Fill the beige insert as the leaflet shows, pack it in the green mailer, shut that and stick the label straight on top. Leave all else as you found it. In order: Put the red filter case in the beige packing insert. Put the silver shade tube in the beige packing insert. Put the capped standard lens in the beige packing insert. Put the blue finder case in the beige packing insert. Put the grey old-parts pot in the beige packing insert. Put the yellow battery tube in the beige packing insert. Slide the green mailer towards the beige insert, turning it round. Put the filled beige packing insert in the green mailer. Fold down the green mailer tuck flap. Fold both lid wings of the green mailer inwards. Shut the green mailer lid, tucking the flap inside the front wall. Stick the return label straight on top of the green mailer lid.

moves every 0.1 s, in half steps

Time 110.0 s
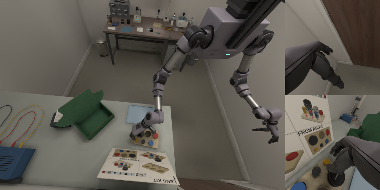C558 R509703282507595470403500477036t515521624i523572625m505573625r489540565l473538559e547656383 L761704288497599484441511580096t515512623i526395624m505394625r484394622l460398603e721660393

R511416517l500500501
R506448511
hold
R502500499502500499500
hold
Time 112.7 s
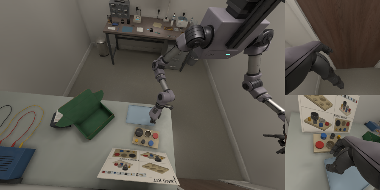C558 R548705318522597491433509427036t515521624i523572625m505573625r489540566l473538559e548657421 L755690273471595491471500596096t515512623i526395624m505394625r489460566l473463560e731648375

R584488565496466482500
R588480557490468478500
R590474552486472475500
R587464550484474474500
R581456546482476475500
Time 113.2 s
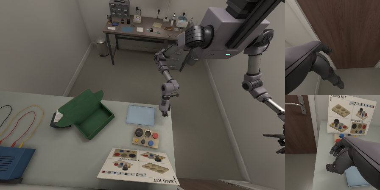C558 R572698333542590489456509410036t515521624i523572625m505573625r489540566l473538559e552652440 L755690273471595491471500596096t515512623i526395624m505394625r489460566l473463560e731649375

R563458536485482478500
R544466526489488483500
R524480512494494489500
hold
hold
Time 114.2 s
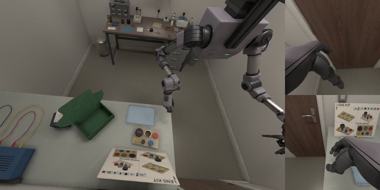C558 R576692338551585485463507408036t515521624i523572625m505573625r489540566l473538559e552648449 L750690271471595491472500596096t515512623i526395624m505394625r489460566l473463560e728649375

B494470479
B492462474
B490454468
B489448464
B488443460
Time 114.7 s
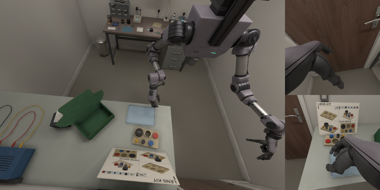C558 R544691349549585480453507412036t515521624i523572625m505573625r489540566l473538559e534648461 L709690263470595495483500599096t515512623i526395624m505394625r489460566l473463560e702649368

L500500500 B486438457
B485435454
B484432452
B484431451
B484430451
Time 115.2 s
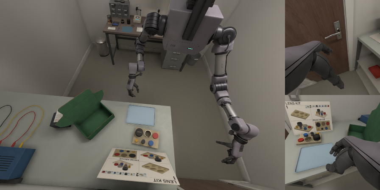C558 R497691372545584471438507422036t515521624i523572625m505573625r489540566l473538559e507648484 L645690259470595500500500600096t515512623i526395624m505394625r489460566l473463560e657649364

B484430451
B485433453
B486435454
B487440458
B488445461
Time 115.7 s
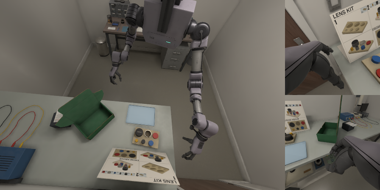C558 R456691402540585464426507433036t515521624i523572625m505573625r489540566l473538559e485648511 L583690266470595505517500599096t515512623i526395624m505394625r489460566l473463560e612649368

B489451466
B491457470
B492465475
B495474482
B497482488
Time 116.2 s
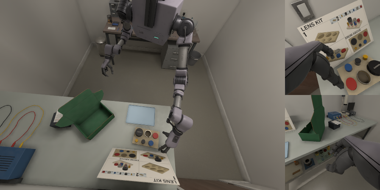C558 R436691422536584461420507440036t515521624i523572625m505573625r489540566l473538559e474648529 L550690274471595508526500597096t515512623i526395624m505394625r489460566l473463560e585649374

B498490493
B501495494
B507490488
B515479475
B522467462
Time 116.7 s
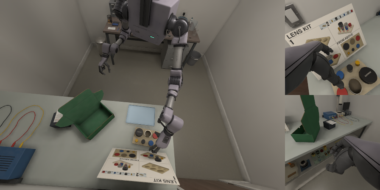C558 R426692427534585459417507445036t515521624i523572625m505573625r489540566l473538559e470648533 L531690273471595510532500595096t515512623i526395624m505394625r489460566l473463560e574649372

B526458452
R498500501 B530452444
B532447438
B534445436
B533445437
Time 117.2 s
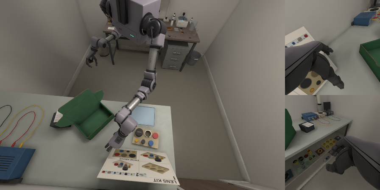C558 R390692449524585452407507464036t515521624i523572625m505573625r489540566l473538559e456648542 L458690276474595516551500586096t515512623i526395624m505394625r489460566l473463560e524649363

B532448439
B529453445
B525460453
B519470464
B512482478
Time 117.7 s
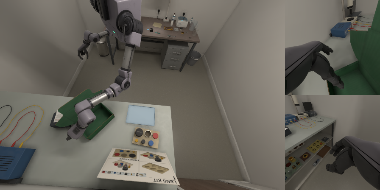C558 R364691473516585449402507481036t515521624i523572625m505573625r489540566l473538559e445648554 L402690291477595520566500576096t515512623i526395624m505394625r489460566l473463560e478649365

B505492490
hold
hold
hold
hold
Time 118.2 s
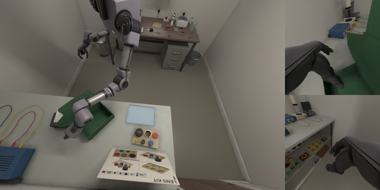C558 R364692474515585449402507482036t515521624i523572625m505573625r489540566l473538559e445648555 L400690291477595520566500575096t515512623i526395624m505394625r489460566l473463560e475649366

hold
hold
L512500491500498500500t500497501i500503501m500503500
L523502483t500494501i499506501m500507500
L530502478500496500500t500491501i499509501m500510500
L527504481t500490501i499510500m500511500
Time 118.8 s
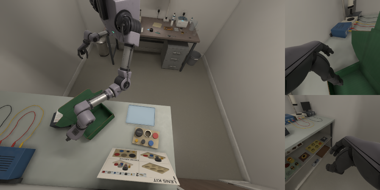C558 R363692474515585449402507482036t515521624i523572625m505573625r489540566l473538559e444648555 L404690288477595520565500576087t515505624i525403626m505402625r489460566l473463560e477648364

L517526489500498500500t500489500i499510500m500511500
L505548496t500489500i499510500m500511500
L498558501t500489500i499510500m500511500
L498550501t500490500i499510500m500511500
L500530500t500489500i499511500m500511500
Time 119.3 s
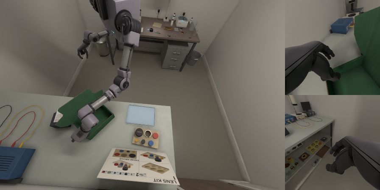C558 R363692474515585449402507482036t515521624i523572625m505573625r489540566l473538559e444648555 L406702287477595520564500577055t515489625i524419626m505419625r489460566l473463560e476648364

L500512500t500490500i499511500m500511500
Lt500490500i499511500m500511500
L500500500t500491500i499506500m500505500
Lt500497500i500504500m500504500
Lt500497500
Lt500498499i500503499m500503499l500500499
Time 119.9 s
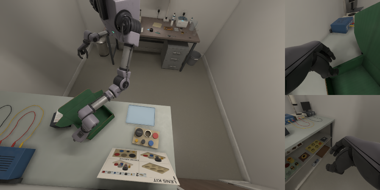C558 R363692474515585449402507482036t515521624i523572625m505573625r489540566l473538559e444648555 L406702287477595520564500577029t515476624i522432626m505432625r489460566l473462560e476648364

Lt500499500i500501500m500501500
L500504500t500499500
L503520501501498502500i500499500m500499500
L506538504501496502500
L506548504
L501542502
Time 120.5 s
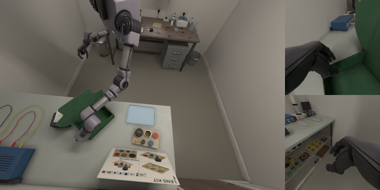C558 R363692474515585449402507482036t515521624i523572625m505573625r489540566l473538559e444648555 L407709287476595520563500578029t515475624i522432625m505432625r489460566l473463559e475648365

L499524498
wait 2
L500500500
Lt500498500i500501500m500501500
Lt500495500i500505500m500504500
Lt500495500
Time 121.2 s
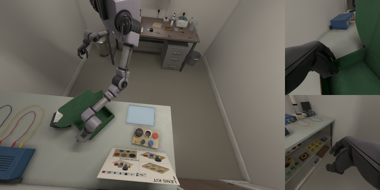C558 R363692474515585449402507482036t515521624i523572625m505573625r489540566l473538559e444648555 L406712287475595520563500578026t515473624i522433625m505433625r489460566l473463559e473648365

Lt500495500i500505500m500504500
Lt500496500i500505500m500504500
Lt500496500i500505500m500504500
Lt500496500i500505500m500504500
Lt500495500i500505500m500504500
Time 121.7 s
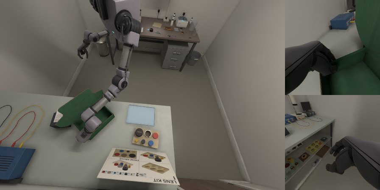C558 R363692474515585449402507482036t515521624i523572625m505573625r489540566l473538559e444648555 L406712287475595520563500578012t516466625i522441625m505439625r489460566l473463559e473648365

Lt499495500m500504500
Lt499495500i500499500m500504500
Lt500500499m500505500
Lt501494498i500505499m500502499
Lt502486495i499509498m500505497r500500498l500500498
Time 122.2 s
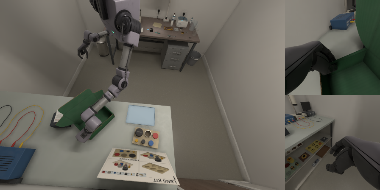C558 R363692474515585449402507482036t515521624i523572625m505573625r489540566l473538559e444648555 L406712287475595520563500578007t515465625i521443626m505443625r489460566l473463559e473648365

Lt502478492i499512496m500507495r500500497
Lt502478492m500508496r500500497l500500497
Lm500508496r500500497
Lr500500497l500500498
Li499511496r500500497l500500498
L502500499500498500500r500500497l500500498
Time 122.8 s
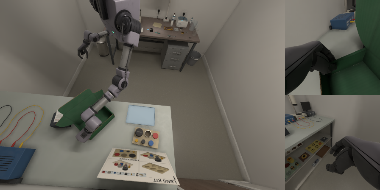C558 R363692474515585449402507482036t515521624i523572625m505573625r489540566l473538559e444648555 L406712287475595520563500578005t515463624i521444626m505443625r489460561l473462555e473648365

L514500497500486500500
L528500494500472500500r500499497l500499498
L534500494500466500500
L535500496500464500500
L535500496500464500500t504480492m500509496r500499499l500499499
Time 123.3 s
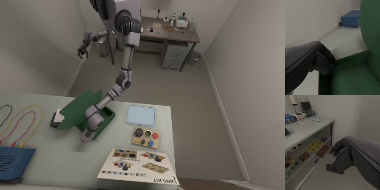C558 R363692474515585449402507482036t515521624i523572625m505573625r489540566l473538559e444648555 L413712286472595514544500590005t514463624i521444625m505442625r488459557l473462553e479652369

L535500497500462500500
L539500500500462500500
L537500503500464500500t505480492i499510496m500511495r500498499l500499499
L539502507500464500500
L539500507500464500500
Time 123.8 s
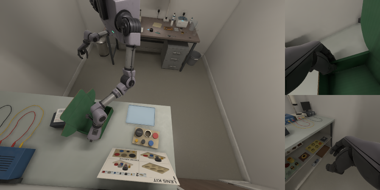C558 R363692474515585449402507482036t515521624i523572625m505573625r489540566l473538559e444648555 L423712285469595503512500599005t514463624i521444625m505442625r488457556l472460551e486657376

L540502511500462500500
L537500512500464500500
L536500516502464499500
L537500518502464499500
L533500520500464500500
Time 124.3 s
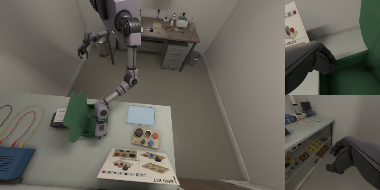C558 R363692474515585449402507482036t515521624i523572625m505573625r489540566l473538559e444648555 L433712289469595493478500598005t514463624i521444625m505443625r488457556l472460551e492660382

L534502522500464500500
L531502525500464500500
L530500527500464500500
L526500529502464499500t506480492m500510495
L526500531502464499500
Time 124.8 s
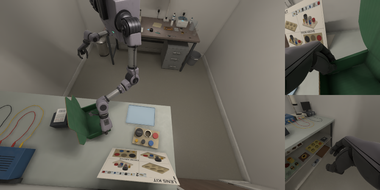C558 R363692474515585449402507482036t515521624i523572625m505573625r489540566l473538559e444648555 L442712295473595484447500585005t515463624i521444625m505443625r488457556l472460551e493662388

L523500532500464500500
L521502533500464500500
L517500534502464499500
L518500536501462497500
L515500535499464498500
